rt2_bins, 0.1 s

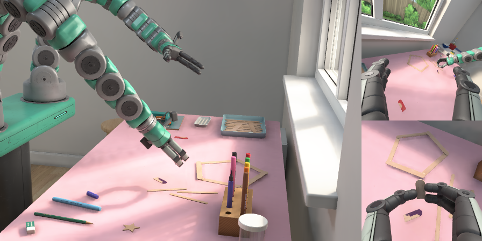R 683 -174 66, 55 37 -75, 60 -80 5, 12, tips 0 -17 129, 12 12 131, -12 12 130. L 592 257 280, 63 -74 -26, -65 -68 35, 126, tips 0 75 145, 12 -74 147, -12 -74 147. Camera 956 -1428 545, -21 94 -27, 97 22 3

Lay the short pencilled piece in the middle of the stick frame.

0 134 133 128 125 133 128 255 128 128 128 128 128 128 128 128 128 128 128 128 128 128 128 0 128 128 128 128 128 128 128 128 128
